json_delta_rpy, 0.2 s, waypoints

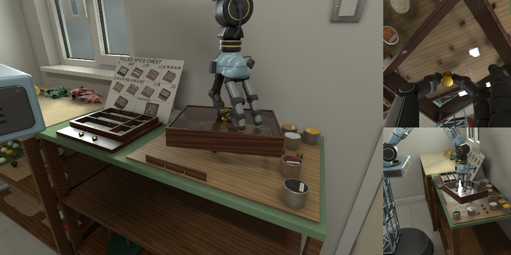R 640 -122 160, -1 -1 -100, -29 -96 1, 17, tips 0 -22 174, 30 101 174, 0 18 177, -30 100 174. Base. Camera 94 -457 381, 69 60 -40, 66 -76 0

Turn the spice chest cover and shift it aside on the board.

{"arm": {"position": {"x": 3.9, "y": -11.1, "z": 6.4}, "rotation": {"roll": 0.1, "pitch": 0.2, "yaw": 14.0}, "grip": 0.01, "thumb": {"thumb_x": 0.0, "thumb_y": 26.7, "thumb_z": -13.2}, "index": {"index_x": 0.0, "index_y": -2.0, "index_z": 0.7}, "middle": {"middle_x": 0.0, "middle_y": -42.5, "middle_z": -24.3}, "ring": {"ring_x": 0.0, "ring_y": -5.4, "ring_z": 2.8}}}
